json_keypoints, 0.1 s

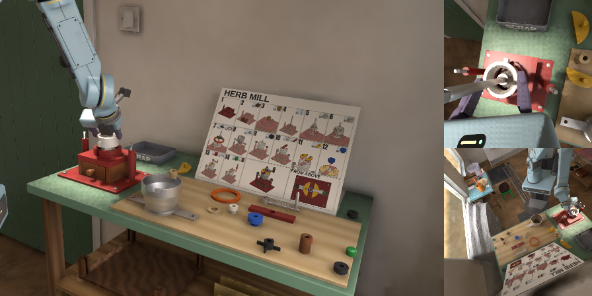R 425 410 130, 25 60 -76, 92 -38 0, 59. Base. Camera 409 -626 429, 29 91 -30, 96 -28 7
{"arm": {"points": [395.1, 338.5, 221.5, 388.4, 425.6, 130.3, 461.7, 395.3, 130.4]}, "base": [0.0, 0.0, 0.000]}

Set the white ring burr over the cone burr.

{"arm": {"points": [393.6, 337.1, 217.2, 391.3, 422.4, 126.0, 455.5, 395.8, 126.0]}, "base": [-0.1, -0.2, 0.000]}
